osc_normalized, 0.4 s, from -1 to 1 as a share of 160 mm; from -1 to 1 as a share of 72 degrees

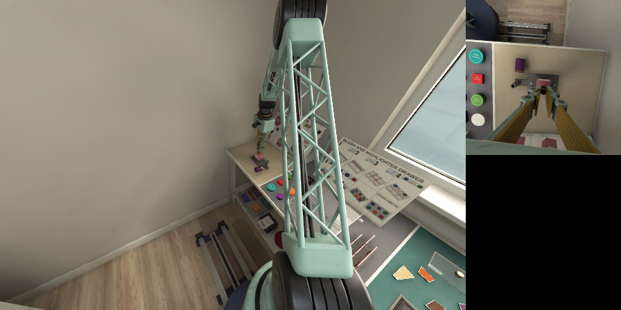R 740 -447 119, 0 0 -100, 100 -7 0, 14. Camera 53 168 824, 66 -38 -65, -50 -87 0

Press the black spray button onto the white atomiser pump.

[0.000, 0.001, 0.037, 0.000, 0.000, 0.000, 0.63]
